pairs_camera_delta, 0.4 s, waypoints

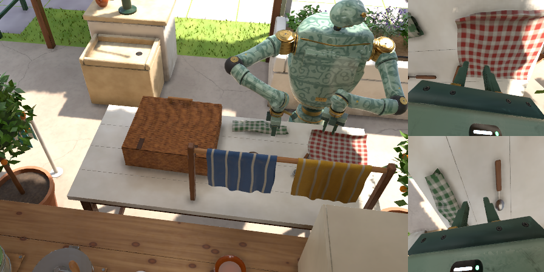R 347 -27 1875, 1 68 73, -17 73 -67, 34. L 616 -28 1857, -3 67 74, 91 33 -26, 34. Base. Camera 1474, 0 -68 -73

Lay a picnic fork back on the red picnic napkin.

R: position x=-40 y=+56 z=-42 rotation rx=-0.2 ry=-0.1 rz=+0.1 | L: position x=-97 y=+80 z=-13 rotation rx=-0.7 ry=+7.0 rz=+5.4 | base forward=+0 left=+0 turn_left=+0.0
